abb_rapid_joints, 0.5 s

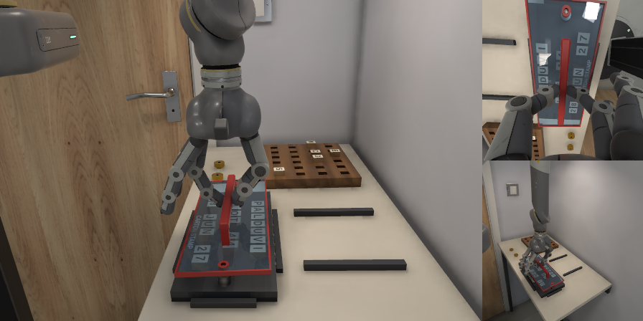R joints 17 40 7 136 -52 7 -132, 401 -59 90, 0 0 -100, -98 20 0, 7, tips 0 -16 175, 30 95 176, 0 14 178, -30 95 176. Torso joints 950. Camera 347 -590 354, 13 92 -36, 99 -16 -4
MoveAbsJ [17.1,40.4,7.3,136.0,-51.9,7.0,-131.9], vmax, fine, tool0;
g_MoveTo 7.3;
Set_thumb [0.0,-16.1,175.2];
Set_index [30.3,94.9,176.3];
Set_middle [0.0,14.5,177.9];
Set_ring [-30.3,95.3,175.9];
Set_torso [949.9];

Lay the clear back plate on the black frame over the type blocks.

MoveAbsJ [16.3,40.9,6.4,135.8,-52.0,6.3,-131.3], vmax, fine, tool0;
g_MoveTo 0.0;
Set_thumb [0.0,4.6,165.2];
Set_middle [0.0,-19.1,159.5];
